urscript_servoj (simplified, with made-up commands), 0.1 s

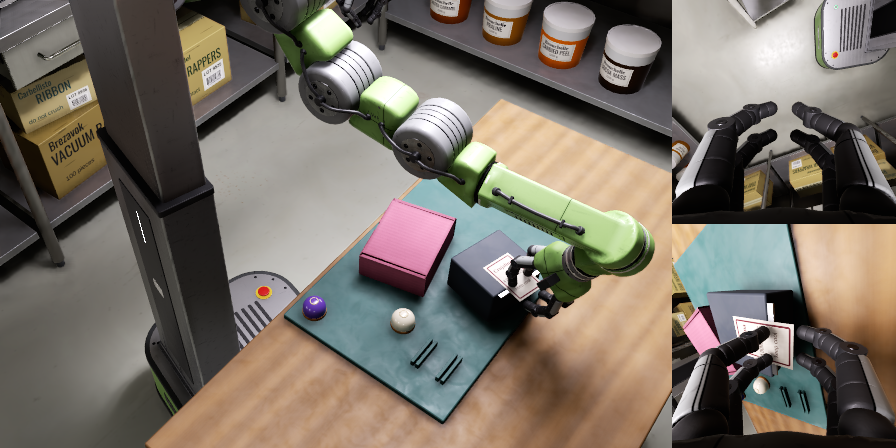R joints 70 35 31 22 127 152 138, 275 -619 952, 0 47 -88, 1 -88 -47, 29, tips 19 -23 146, 18 22 146, -18 22 147, -18 -22 147. L joints -4 -18 88 35 49 -133 42, 502 166 999, 0 -1 -100, -98 19 0, 15, tips 19 16 147, 18 -15 146, -18 -16 146, -18 16 146. Torso joints 805. Base. Camera -451 -1076 1972, 39 55 -73, 81 -58 0
right: servoj([1.2267, 0.6145, 0.5488, 0.3798, 2.2125, 2.6499, 2.4036])
right: rq_move(196)
right: set_thumb([0.019, -0.023, 0.146])
right: set_index([0.018, 0.022, 0.146])
right: set_middle([-0.018, 0.022, 0.147])
right: set_ring([-0.018, -0.022, 0.147])
left: servoj([-0.0664, -0.3178, 1.5311, 0.6180, 0.8568, -2.3128, 0.7265])
left: rq_move(224)
left: set_thumb([0.019, 0.016, 0.147])
left: set_index([0.018, -0.015, 0.146])
left: set_middle([-0.018, -0.016, 0.146])
left: set_ring([-0.018, 0.016, 0.146])
set_torso([0.805])
set_base([0.000, 0.000, 0.0000])

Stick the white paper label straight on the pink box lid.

right: servoj([1.2217, 0.5611, 0.6157, 0.3771, 2.1894, 2.6797, 2.3850])
right: set_thumb([0.019, -0.022, 0.147])
right: set_middle([-0.018, 0.023, 0.146])
left: rq_move(223)
left: set_thumb([0.019, 0.016, 0.146])
left: set_index([0.018, -0.016, 0.146])
set_base([0.000, 0.000, 0.0002])
